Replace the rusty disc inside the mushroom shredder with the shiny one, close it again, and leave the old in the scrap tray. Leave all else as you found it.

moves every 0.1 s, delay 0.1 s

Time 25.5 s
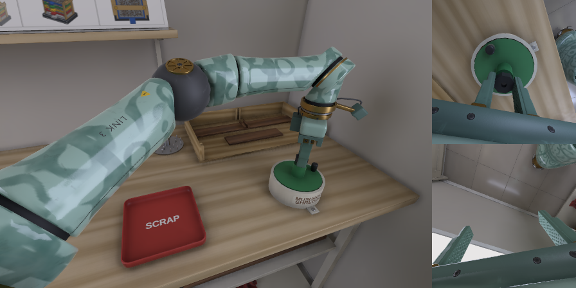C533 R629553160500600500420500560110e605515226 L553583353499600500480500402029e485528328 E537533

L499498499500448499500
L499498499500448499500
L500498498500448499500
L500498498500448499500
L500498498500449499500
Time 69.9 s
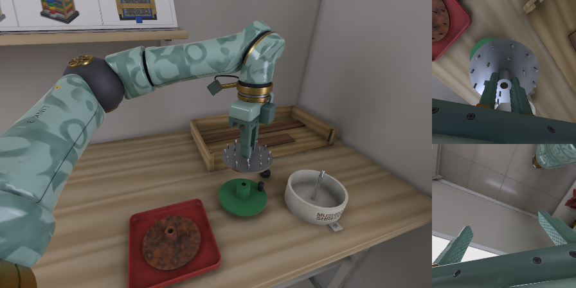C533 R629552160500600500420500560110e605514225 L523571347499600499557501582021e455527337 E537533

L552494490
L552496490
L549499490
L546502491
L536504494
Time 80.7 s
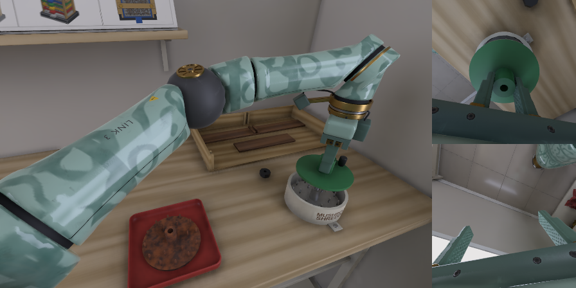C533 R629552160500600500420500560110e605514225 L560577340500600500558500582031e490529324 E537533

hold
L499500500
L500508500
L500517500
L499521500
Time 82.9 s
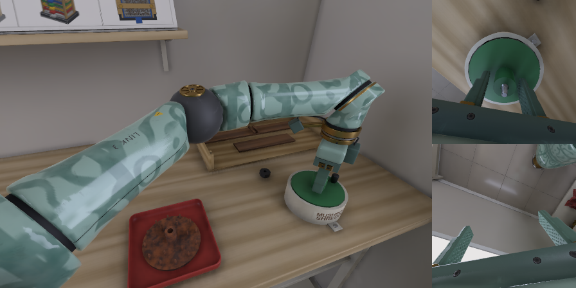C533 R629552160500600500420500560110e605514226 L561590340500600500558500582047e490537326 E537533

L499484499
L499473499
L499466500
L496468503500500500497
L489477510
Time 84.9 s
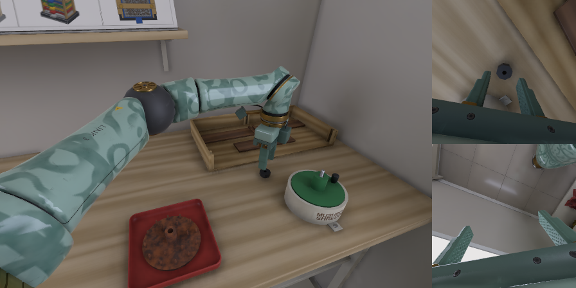C533 R629552160500600500420500560110e605514226 L535597365500600500559500581044e469541336 E537533

L500520499
L500516500
L500511500
L500505499
hold
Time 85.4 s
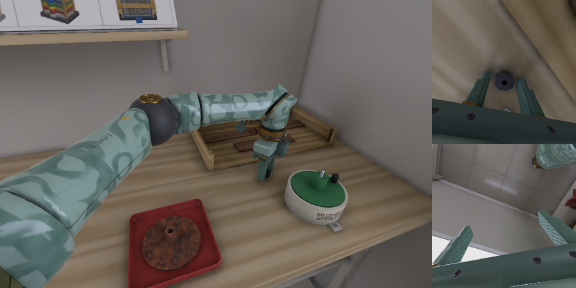C533 R629552160500600500420500560110e605514225 L535605365500600500560500580044e469545336 E537533

hold
L499500500500500499460
L499500500500501500460
L500499500500500500468
hold
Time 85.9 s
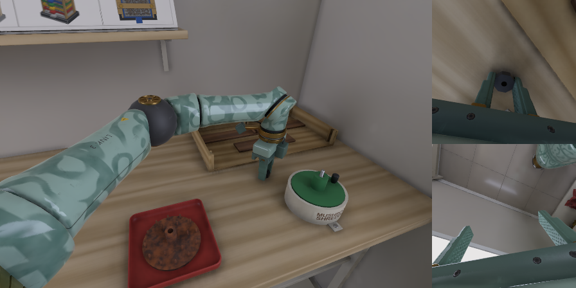C533 R629552160500600500420500560110e605514225 L535605365500600500560500580029e469545336 E537533

hold
hold
L500486499
L501472498
L504462494500496500500
L508457490500491500500
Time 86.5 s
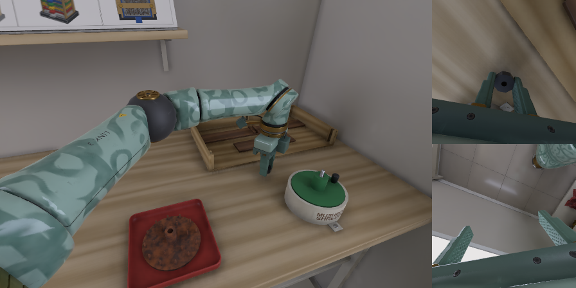C533 R629552160500600500420500560110e605514225 L535598365500600500560500580029e469539336 E537533

L514455485500485500500
L521457479500480500500
L527464472500474500500
L531472468499470500500
L533477467499468500500
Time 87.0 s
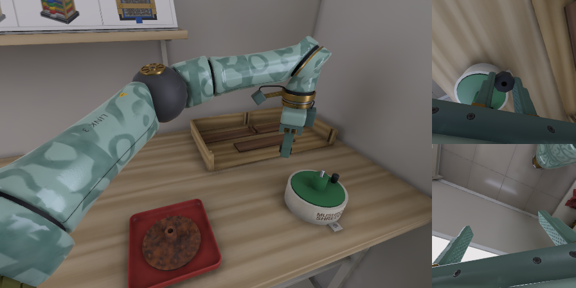C533 R629552160500600500420500560110e605514226 L546576354500600500525500597029e480529330 E537533

L532480468500469500500
L526485474500475500500
L517490483500483499500
L508496492500492499500
hold
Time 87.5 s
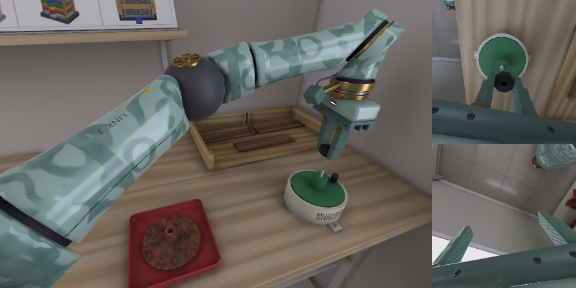C533 R629552160500600500420500560110e605514226 L560568341500600500482500598029e490526323 E537533

L500499499
L500499499500500500500
L500501499
L499512500
L500522500
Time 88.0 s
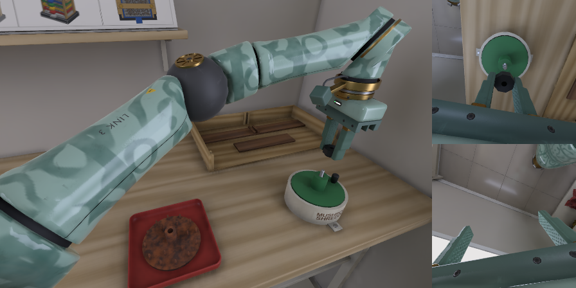C533 R629552160500600500420500560110e605514226 L560568340500600500480500598029e491527323 E537533

L500523500
L500520500
L500514500
L500510500
L499506500
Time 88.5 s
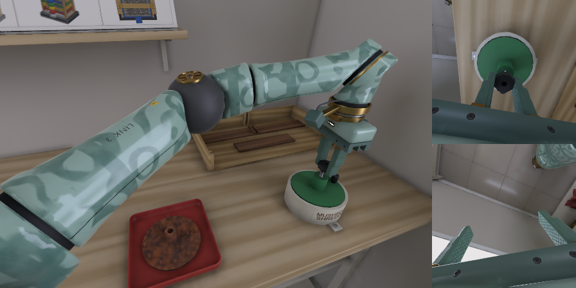C533 R629552160500600500420500560110e605514226 L561579340500600500480500598029e490532325 E537533

hold
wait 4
L499504500
hold
L500503501
L500503500
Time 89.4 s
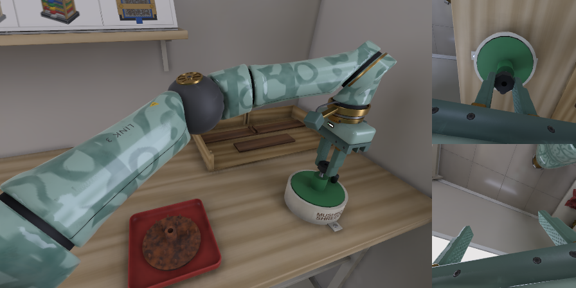C533 R629552160500600500420500560110e605514226 L561579340500600500480500598029e490532326 E537533

L500503499
L499503499
hold
L498503499
hold
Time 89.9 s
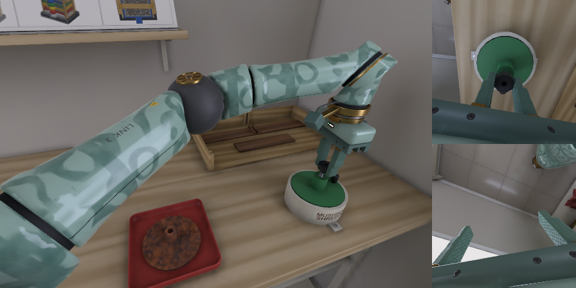C533 R629552160500600500420500560110e605514226 L561579340501600501480500598029e490532326 E537533

L498503500
L498503501
L499503501
L500503502
hold
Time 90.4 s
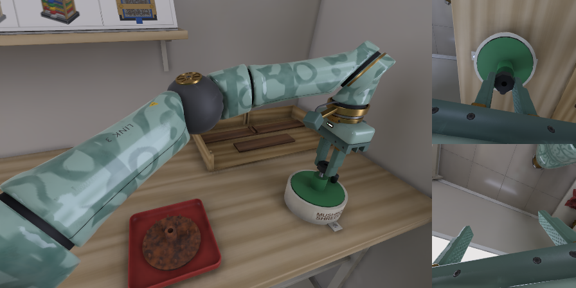C533 R629552160500600500420500560110e605514226 L561579340500600500480500598029e490532326 E537533

L501503502
L502504502
L502503500
L500501499
hold
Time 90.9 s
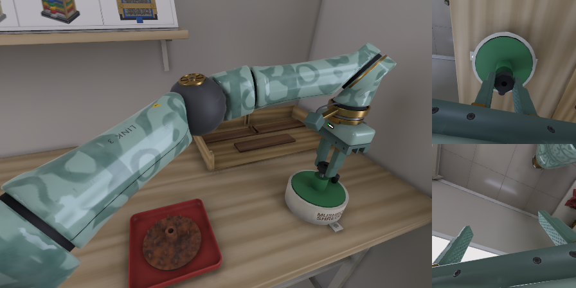C533 R629552160500600500420500560110e605514225 L561580340500600500480500598029e491533325 E537533

L499501499
L500502499
L500503499499500501500
L500503499
L499503499
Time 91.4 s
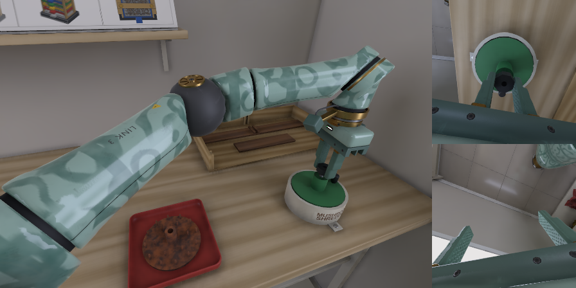C533 R629552160500600500420500560110e605514225 L560581340499600500480500598029e491533325 E537533

L500503499
L499503499500500500500
hold
L499504500
hold
L500503500
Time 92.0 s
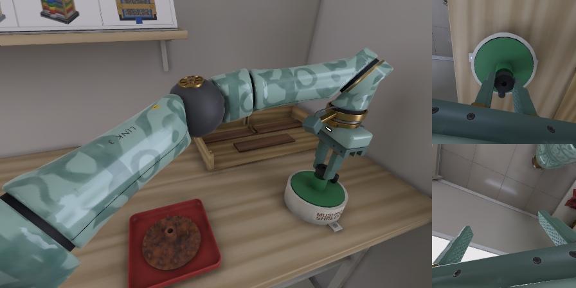C533 R629552160500600500420500560110e605514226 L560582341499600500480500598029e490534326 E537533

hold
L499503500500500501500
L500500500500500500500
hold
hold
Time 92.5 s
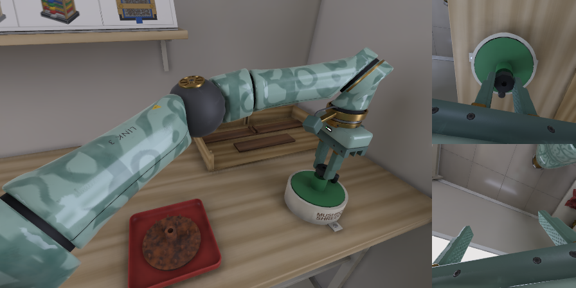C533 R629552160500600500420500560110e605514226 L560581340499600500480500598029e491534325 E537533

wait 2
L500501500
L500502500500504500500
L500502500500523499500
L500502499500543499500
L500502499500553499500
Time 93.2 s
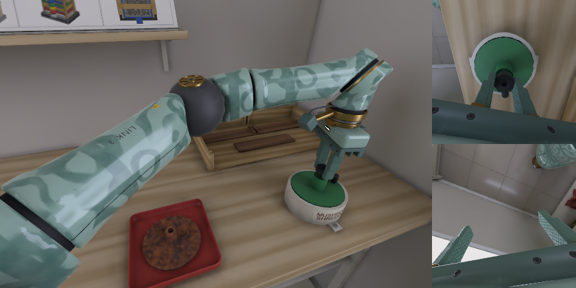C533 R629552160500600500420500560110e605514226 L560582340499600500513500599029e490533325 E537533

L500502498500555499500
L500502498500555499500
L500502498500556500500
L500502498500555500500
L500502498500555500500
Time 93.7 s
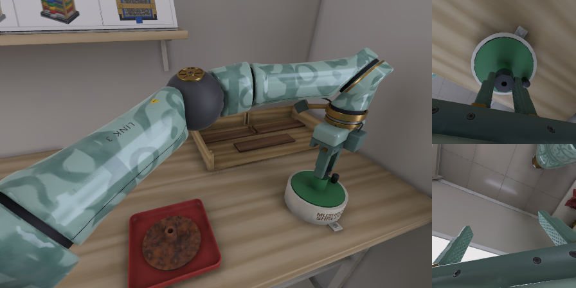C533 R629552160500600500420500560110e605514226 L560582340500600500592500540029e490530325 E537533

L500502498500555500500
L500502498500556500500
L500502499500556500500
L500502499500555500500
L500502499501555500500
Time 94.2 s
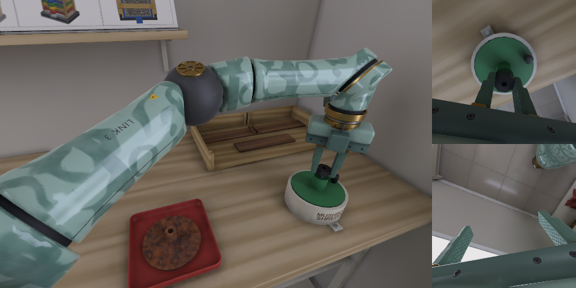C533 R629552160500600500420500560110e605514226 L560582340500600500581500441029e490528325 E537533

L500502499501555500500
L500502499501555500500
L500502499501555500500
L500502499501555500500
L500502499501556500500
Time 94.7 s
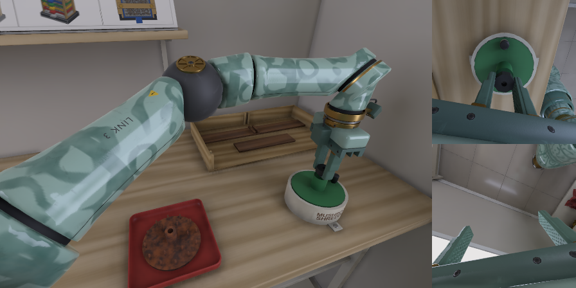C533 R629552160500600500420500560110e605514226 L560582340500600500491500400029e489526324 E537533

L500502499501555500500
L501502500501555500500
L501502500501555500500
L501502500501555499500
L501502499501555499500
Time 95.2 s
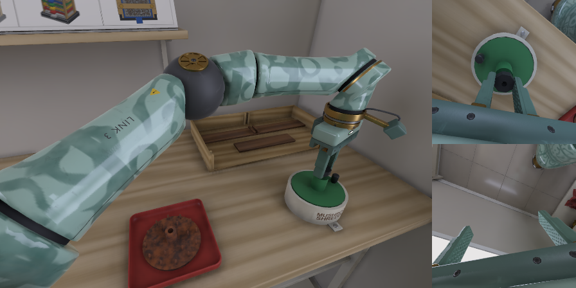C533 R629552160500600500420500560110e605514226 L560582341500600499410499457029e490525324 E537533

L501502499501555499500
L501502499501556499500
L501502499501551499500
L501502499501533499500
hold
